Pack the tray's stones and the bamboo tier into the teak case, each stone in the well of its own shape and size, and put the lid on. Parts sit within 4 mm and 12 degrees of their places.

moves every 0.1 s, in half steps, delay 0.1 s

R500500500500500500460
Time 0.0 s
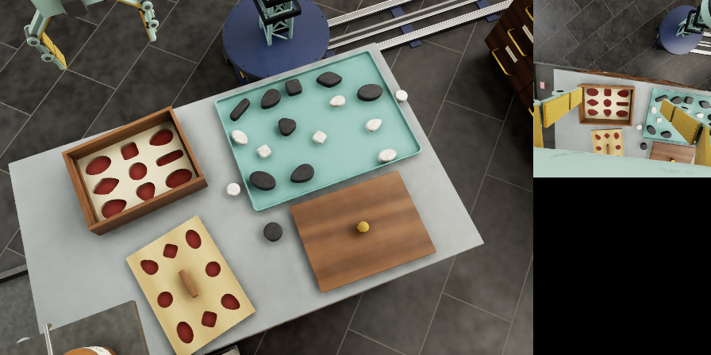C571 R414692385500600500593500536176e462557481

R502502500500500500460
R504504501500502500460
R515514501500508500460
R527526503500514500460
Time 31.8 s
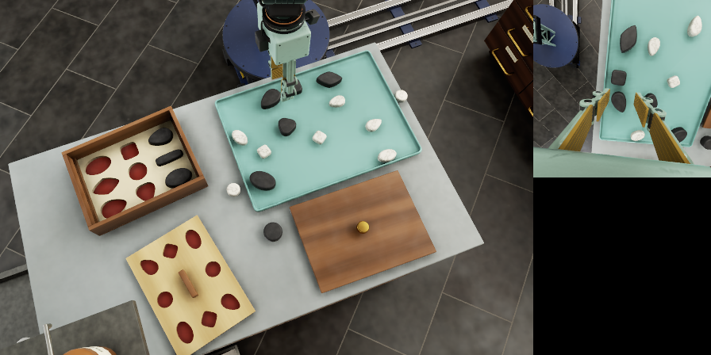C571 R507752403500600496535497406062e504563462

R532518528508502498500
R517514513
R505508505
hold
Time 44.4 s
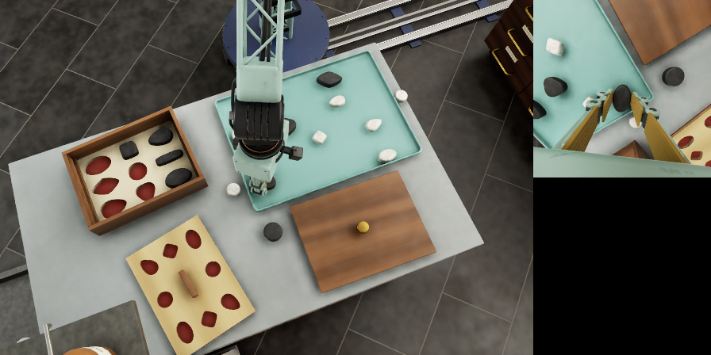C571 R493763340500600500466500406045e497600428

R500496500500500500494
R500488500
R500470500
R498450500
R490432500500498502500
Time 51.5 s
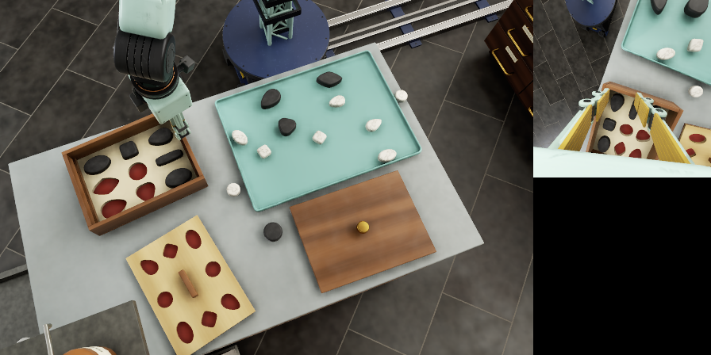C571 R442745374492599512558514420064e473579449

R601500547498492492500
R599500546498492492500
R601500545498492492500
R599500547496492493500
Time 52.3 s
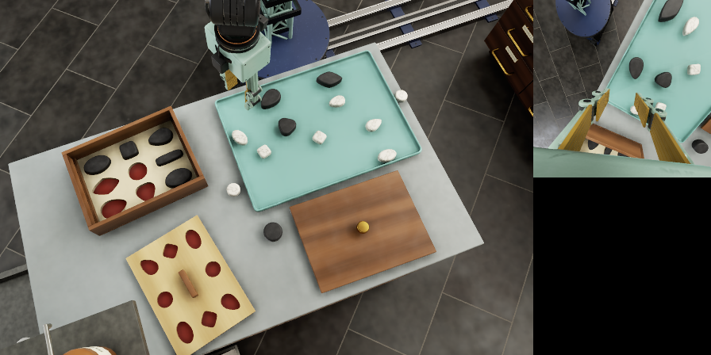C571 R481745393496600504568505427064e492566460

R570528533497494495500
R549538523497494495500
R529544513499494494500
R513536504499496494500
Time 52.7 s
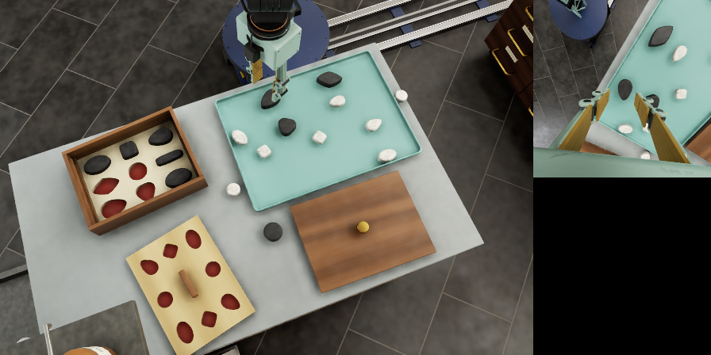C571 R496750400497600500572502430064e500564461

R504524501
R500510500
hold
hold
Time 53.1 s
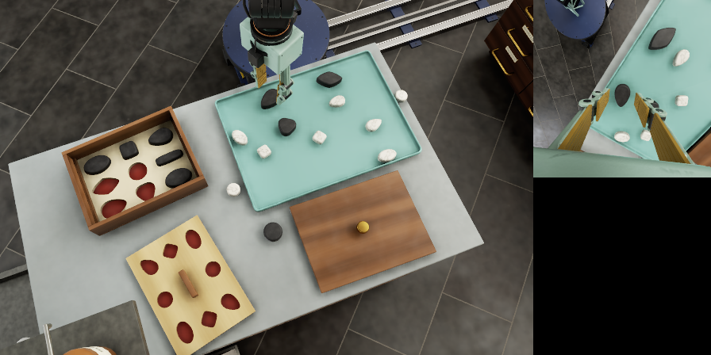C571 R498755400499600500573500431064e500567457

hold
hold
R500506500
R500510500
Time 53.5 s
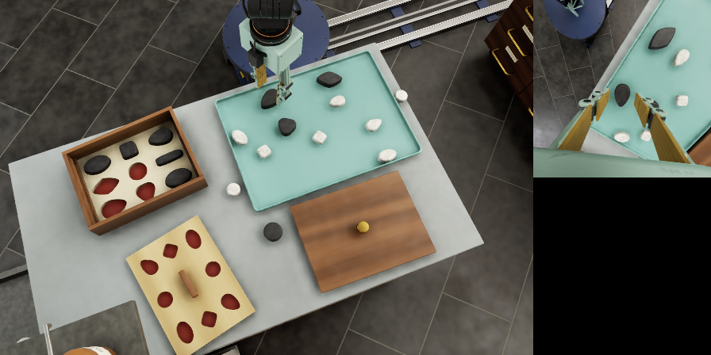C571 R498755400500600500573500431064e500567457

R500522500
R500528500
R500530500
R500522500
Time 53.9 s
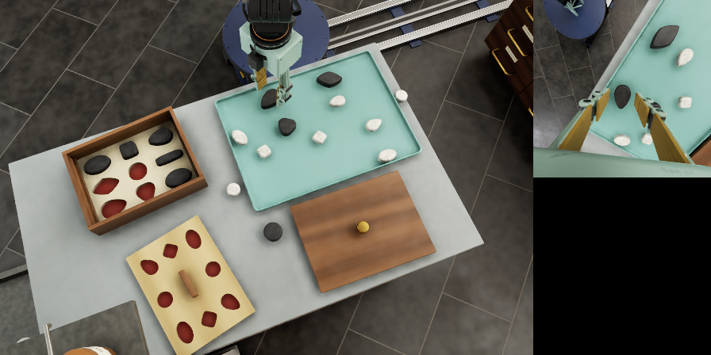C571 R498759400500600500573500431064e500570454

R500514502
R500508500
hold
hold
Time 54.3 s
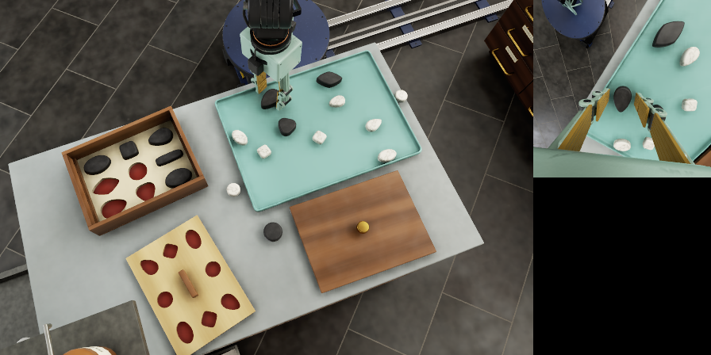C571 R498763400500600500573500431064e500572452

R500498500500500500474
hold
hold
hold
hold
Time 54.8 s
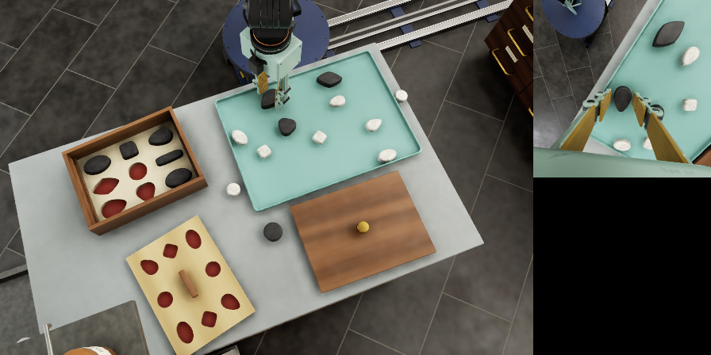C571 R498763400500600500573500431047e500572452

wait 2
R500496500500500500495
R500488500
R500472498500498500500
R497456496500496500500
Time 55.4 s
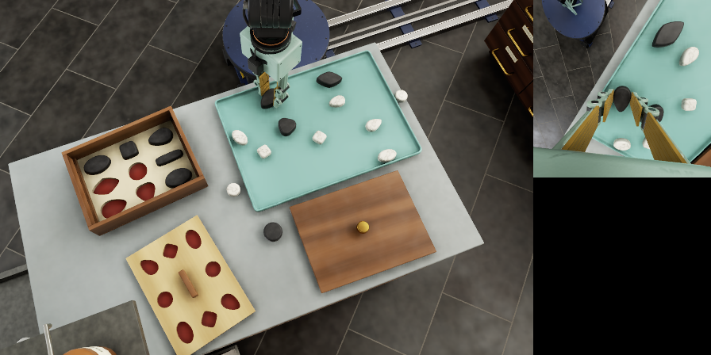C571 R498762400500600500573500431043e500571453

R488446492500492500500
R479446486500486498500
R469460478500476498500
R459476469498470498500
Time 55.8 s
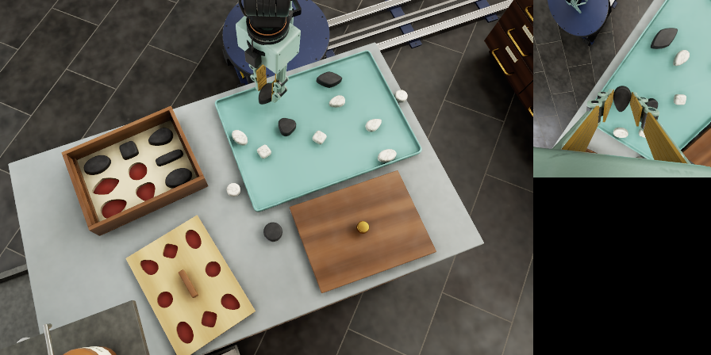C571 R496752399500600499577499436043e499565459

R452488465498466500500
R450490465496464501500
R449494461494462501500
R450494463494462501500
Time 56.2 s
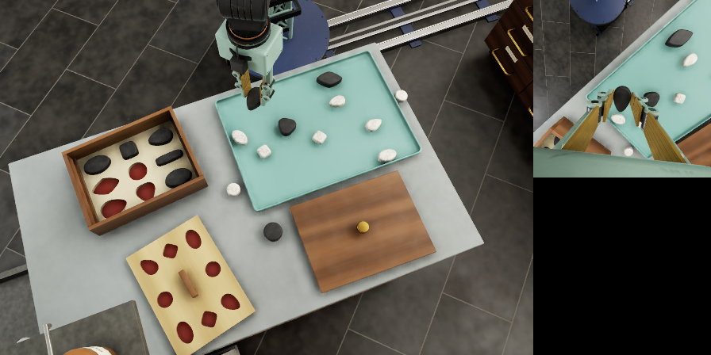C571 R486748392502600499590498457043e492566459

R450496463494462501500
R450494463494464501500
R450494463494464501500
R450492463494462501500
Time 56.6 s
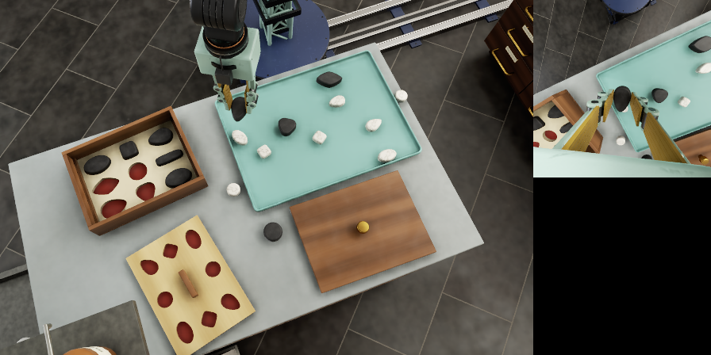C571 R475747383503600496599496486043e484569457

R448494464495462503500
R450494463495464503500
R449496461495464503500
R450494463495462503500
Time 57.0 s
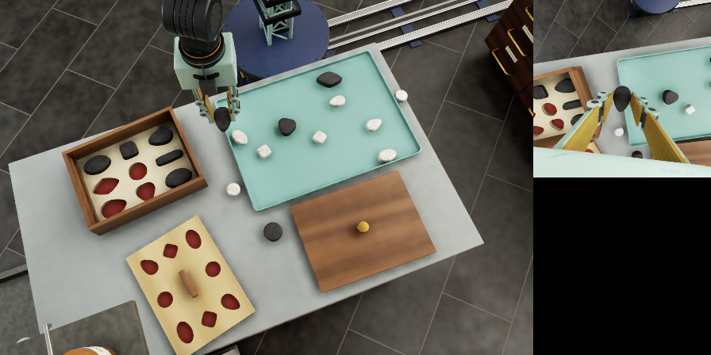C571 R464745375504600494599497514043e478572455

R449494461492462502500
R450494463492464502500
R448494464493464504500
R450494463495462503500
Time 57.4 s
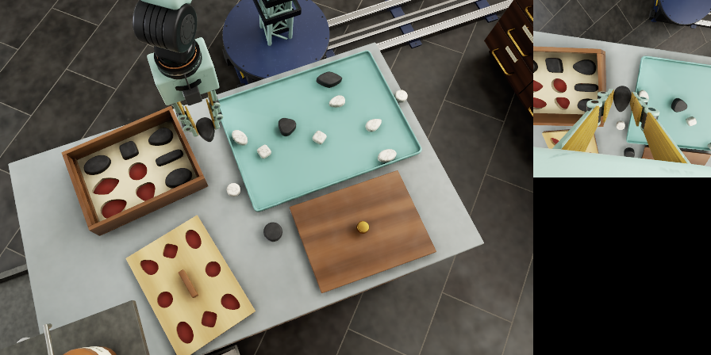C571 R453744368505600492591498541043e471576453

R450492463493462504500
R449494461493462504500
R450494463493464504500
R450494463493464504500
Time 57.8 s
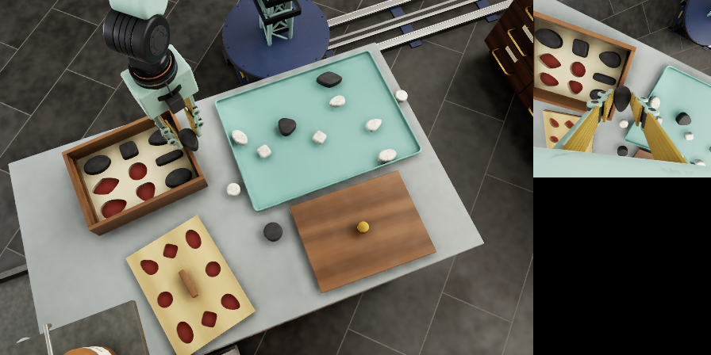C571 R444743361506599490578501562043e467579451

R450494463493464504500
R448496464493464505500
R447496462493464505500
R450494463491462506500
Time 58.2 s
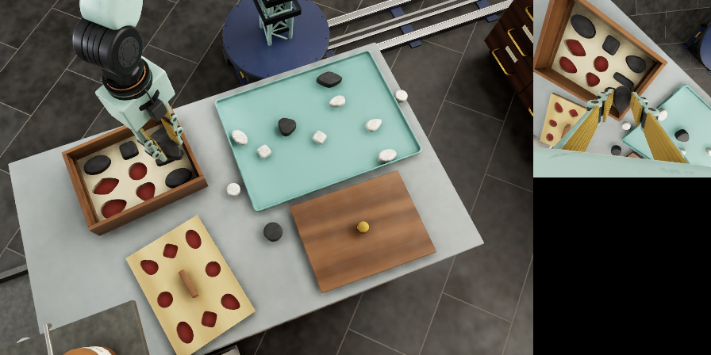C571 R434742353507599488559505581043e460584449

R450494463491462504500
R450492463491464504500
R449494461493464505500
R449496461493464505500
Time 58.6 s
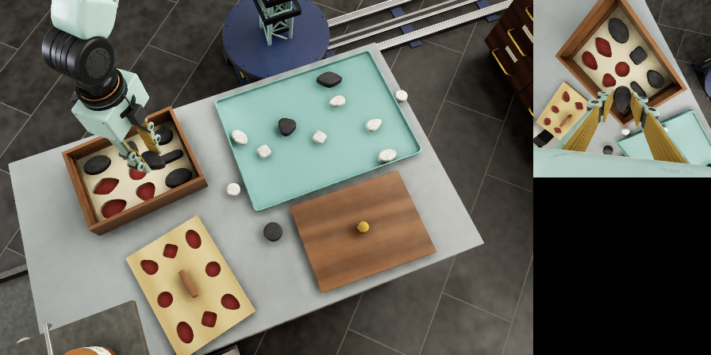C571 R422741344508599486531511594043e453591445

R450494463491464506500
R450494463491464506500
R449494461491464506500
R448496464491462506500
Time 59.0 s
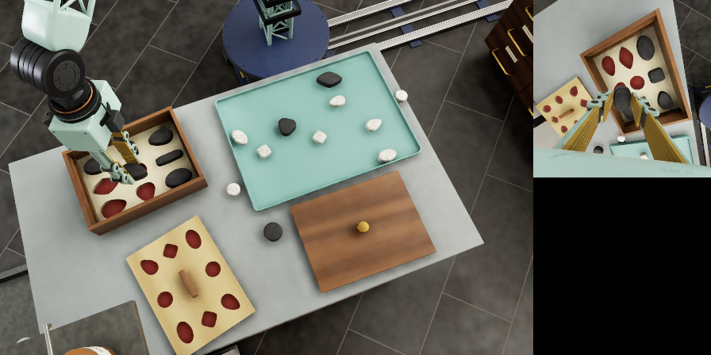C571 R413740337509598484507515599043e448597443

R448496464491462506500
R452496463489464506500
R456502466491466506500
R460510471491468506500
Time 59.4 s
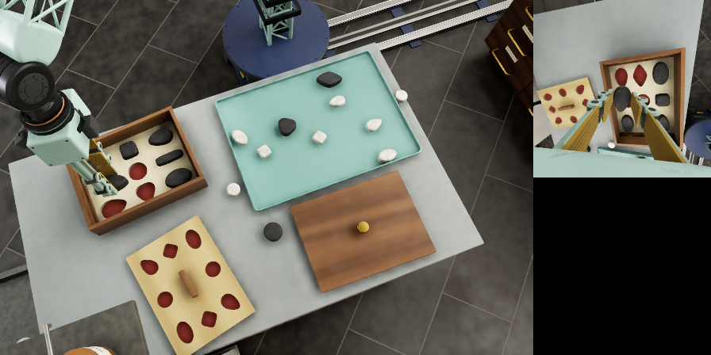C571 R402739330510598482480519596043e442605440

R469516478491474506500
R480520484493480505500
R490516492495488503500
R495510497496494503500
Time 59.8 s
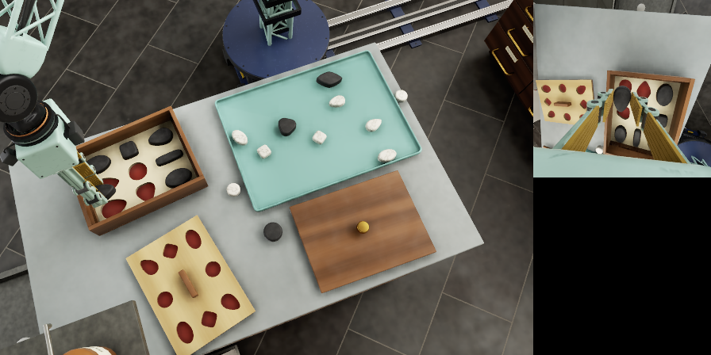C571 R395742325511597480460523589043e437613438

hold
hold
hold
R502504500
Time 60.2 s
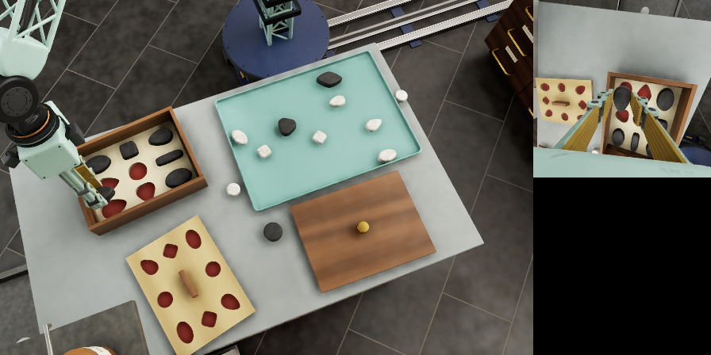C571 R395743324510597479457524587043e437613438

R502514500
R502534498
R501552496
R503560493
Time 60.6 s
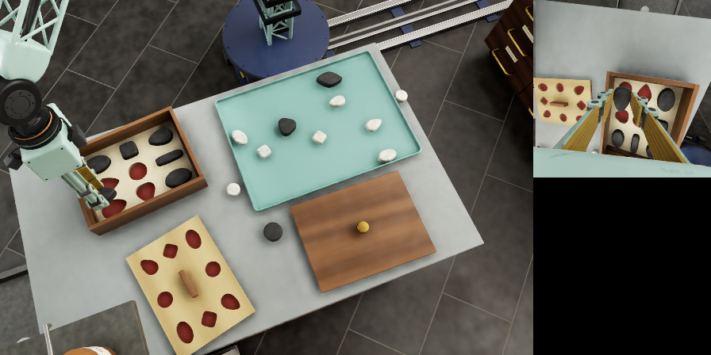C571 R395748324510597479457523587043e436617436

R503552495
R502536498
R502526498
R502518500
